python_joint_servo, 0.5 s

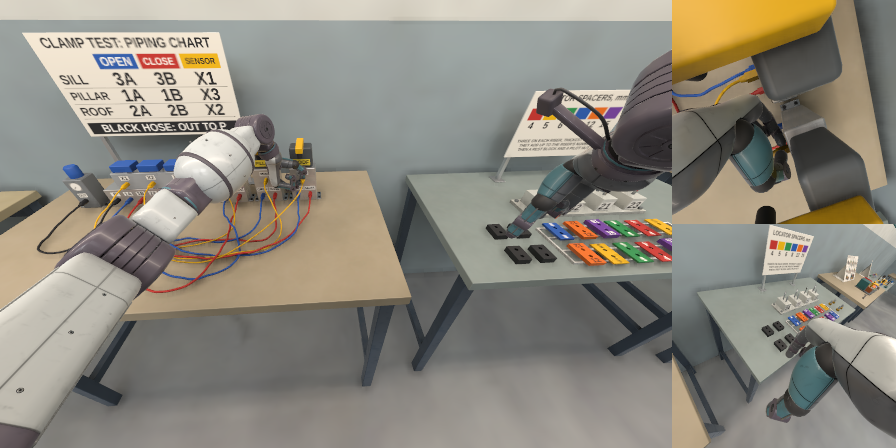R joints 126 83 -81 139 69 -104 114, 540 -392 258, 14 17 -98, 50 -86 -7, 60, tips 22 3 153, 21 113 154, 9 54 92. L joints 98 18 -51 54 68 -84 129, 999 61 96, 26 -82 -51, 4 -52 85, 1, tips 21 -42 133, 27 -71 137, 9 -56 79. Torso joints 420. Base. Head -4 40. Camera 227 -6 532, 76 -5 -64, -7 -100 0
right.servo_j([2.207, 1.450, -1.406, 2.419, 1.196, -1.820, 1.982])
right.gripper.move(0.060)
right.move_thumb(0.022, 0.003, 0.153)
right.move_index(0.021, 0.113, 0.154)
right.move_middle(0.009, 0.054, 0.092)
left.servo_j([1.718, 0.321, -0.898, 0.948, 1.190, -1.462, 2.252])
left.gripper.move(0.001)
left.move_thumb(0.021, -0.042, 0.133)
left.move_index(0.027, -0.071, 0.137)
left.move_middle(0.009, -0.056, 0.079)
torso.move(0.420)
base.move(0.000, 0.000, 0.000)
head.move(-0.070, 0.699)

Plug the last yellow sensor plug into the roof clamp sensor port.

right.gripper.move(0.061)
right.move_thumb(0.021, 0.003, 0.153)
left.servo_j([1.637, 0.449, -0.874, 1.248, 1.197, -1.530, 2.383])
left.gripper.move(0.015)
left.move_thumb(0.023, -0.031, 0.134)
left.move_index(0.026, -0.083, 0.136)
left.move_middle(0.009, -0.055, 0.086)
